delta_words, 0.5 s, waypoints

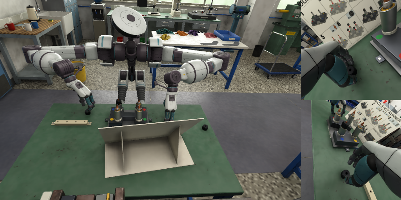R -350 652 813, 0 100 0, 81 0 -59, 39, tips 21 29 153, 34 88 155, 9 88 154. L 148 693 776, 0 100 0, -7 0 100, 39, tips 22 -28 153, 33 -88 155, 9 -88 154. Base. Camera 717, 4 58 81, 100 -6 0

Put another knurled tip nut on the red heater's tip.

R right 0 open 1t500500500i500500500m500500500 L ccw 1 close 11t499492500i500506500m500506500 B500500500
